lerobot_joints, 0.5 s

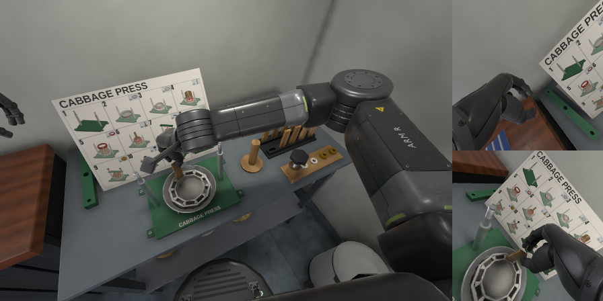R joints 91 17 -96 111 49 -64 67, 422 85 133, 4 3 -100, 79 61 5, 17, tips 15 31 124, 23 63 125, 6 63 125, -10 41 63, -22 40 57. L joints 107 79 -92 100 79 -68 27, 491 449 256, 0 0 -100, -100 -7 0, 29, tips 15 -25 124, 23 -69 125, 6 -69 125, -10 -40 66, -21 -39 60. Torso joints 289. Base. Head -9 49. Camera 90 -10 574, 61 -11 -78, -16 -99 1
{"right_j1.pos": 90.5, "right_j2.pos": 17.1, "right_j3.pos": -96.4, "right_j4.pos": 110.9, "right_j5.pos": 49.3, "right_j6.pos": -64.4, "right_j7.pos": 66.7, "right_grip.pos": 18, "right_thumb_x.pos": 14.8, "right_thumb_y.pos": 30.8, "right_thumb_z.pos": 124.0, "right_index_x.pos": 23.1, "right_index_y.pos": 62.8, "right_index_z.pos": 125.1, "right_middle_x.pos": 5.9, "right_middle_y.pos": 63.1, "right_middle_z.pos": 125.0, "right_ring_x.pos": -10.2, "right_ring_y.pos": 40.9, "right_ring_z.pos": 62.6, "right_little_x.pos": -21.7, "right_little_y.pos": 39.9, "right_little_z.pos": 56.6, "left_j1.pos": 107.4, "left_j2.pos": 79.0, "left_j3.pos": -92.1, "left_j4.pos": 99.6, "left_j5.pos": 78.9, "left_j6.pos": -68.5, "left_j7.pos": 26.5, "left_grip.pos": 30, "left_thumb_x.pos": 15.1, "left_thumb_y.pos": -25.1, "left_thumb_z.pos": 124.5, "left_index_x.pos": 23.4, "left_index_y.pos": -68.7, "left_index_z.pos": 125.5, "left_middle_x.pos": 6.4, "left_middle_y.pos": -68.8, "left_middle_z.pos": 125.2, "left_ring_x.pos": -9.9, "left_ring_y.pos": -40.3, "left_ring_z.pos": 66.0, "left_little_x.pos": -21.5, "left_little_y.pos": -39.2, "left_little_z.pos": 59.8, "t1.pos": 289.4, "forward.pos": 0.0, "left.pos": 0.0, "turn_left.pos": 0.0, "pan.pos": -9.1, "tilt.pos": 49.0}

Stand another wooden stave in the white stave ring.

{"right_j1.pos": 94.6, "right_j2.pos": 30.3, "right_j3.pos": -94.7, "right_j4.pos": 111.8, "right_j5.pos": 57.4, "right_j6.pos": -62.1, "right_j7.pos": 59.2, "right_grip.pos": 18, "right_thumb_x.pos": 14.9, "right_thumb_y.pos": 30.5, "right_thumb_z.pos": 124.1, "right_index_x.pos": 24.1, "right_index_y.pos": 62.8, "right_index_z.pos": 125.1, "right_middle_x.pos": 5.8, "right_middle_y.pos": 62.5, "right_middle_z.pos": 125.0, "right_ring_x.pos": -10.2, "right_ring_y.pos": 41.0, "right_ring_z.pos": 65.1, "right_little_x.pos": -21.7, "right_little_y.pos": 39.6, "right_little_z.pos": 58.1, "left_j1.pos": 107.4, "left_j2.pos": 79.0, "left_j3.pos": -92.0, "left_j4.pos": 99.6, "left_j5.pos": 78.9, "left_j6.pos": -68.5, "left_j7.pos": 26.5, "left_grip.pos": 30, "left_thumb_x.pos": 15.3, "left_thumb_y.pos": -25.5, "left_thumb_z.pos": 124.5, "left_index_x.pos": 23.4, "left_index_y.pos": -68.8, "left_index_z.pos": 125.4, "left_middle_x.pos": 6.4, "left_middle_y.pos": -68.8, "left_middle_z.pos": 125.2, "left_ring_x.pos": -9.9, "left_ring_y.pos": -40.3, "left_ring_z.pos": 65.8, "left_little_x.pos": -21.3, "left_little_y.pos": -39.2, "left_little_z.pos": 59.8, "t1.pos": 288.9, "forward.pos": 0.0, "left.pos": 0.0, "turn_left.pos": 0.0, "pan.pos": -9.2, "tilt.pos": 49.0}
